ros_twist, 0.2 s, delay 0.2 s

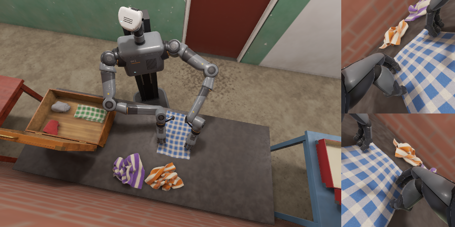R 574 27 791, 0 1 -100, 97 -26 0, 48, tips 17 15 124, 26 79 125, 6 79 125, -15 79 121. L 659 201 791, -1 0 -100, -82 57 1, 48, tips 17 -15 124, 26 -79 125, 6 -79 124, -15 -79 121. Base. Camera 886 -26 1999, -37 12 -92, 24 97 3

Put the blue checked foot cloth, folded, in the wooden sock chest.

right_twist: {linear: {x: 0.001, y: 0.000, z: -0.031}, angular: {x: 0.00, y: 0.00, z: 0.00}}
right_gripper: {position: 0.048}
right_thumb: {thumb_x: 0.000, thumb_y: 0.000, thumb_z: 0.000}
right_index: {index_x: 0.000, index_y: 0.000, index_z: 0.000}
right_middle: {middle_x: 0.000, middle_y: 0.000, middle_z: 0.000}
right_ring: {ring_x: 0.000, ring_y: 0.000, ring_z: 0.000}
left_twist: {linear: {x: 0.001, y: 0.000, z: -0.031}, angular: {x: 0.00, y: 0.00, z: 0.00}}
left_gripper: {position: 0.048}
left_thumb: {thumb_x: 0.000, thumb_y: 0.000, thumb_z: 0.000}
left_index: {index_x: 0.000, index_y: 0.000, index_z: 0.000}
left_middle: {middle_x: 0.000, middle_y: 0.000, middle_z: 0.000}
left_ring: {ring_x: 0.000, ring_y: 0.000, ring_z: 0.000}
cmd_vel: {linear: {x: 0.000, y: 0.000}, angular: {z: 0.00}}
